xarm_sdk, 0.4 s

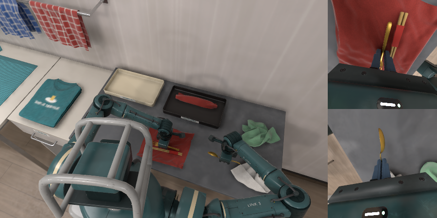R 399 -312 82, 0 -1 -100, 100 -1 0, 2. L 401 -10 18, 0 0 -100, -100 -3 0, 12. Base. Camera -62 -192 1122, 52 21 -83, 33 -94 -3
right.set_servo_cartesian([399.4, -312.3, 82.2, 179.9, 0.4, 89.7])
right.set_gripper_position(14)
left.set_servo_cartesian([400.6, -10.3, 17.9, -179.8, -0.1, -88.3])
left.set_gripper_position(91)
base.move(0.0, 0.0, 0.0)

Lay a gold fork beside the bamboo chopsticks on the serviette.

right.set_servo_cartesian([399.4, -312.2, 82.4, 179.9, 0.4, 89.7])
right.set_gripper_position(0)
left.set_servo_cartesian([400.8, -10.4, 29.5, -179.7, -0.1, -88.4])
left.set_gripper_position(92)
